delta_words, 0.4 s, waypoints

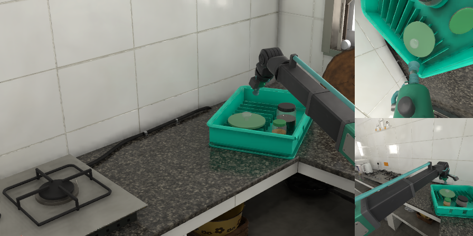R 267 701 1811, -18 85 49, 45 51 -73, 40. Camera 1793, -1 40 92, 100 3 0

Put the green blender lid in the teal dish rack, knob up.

done
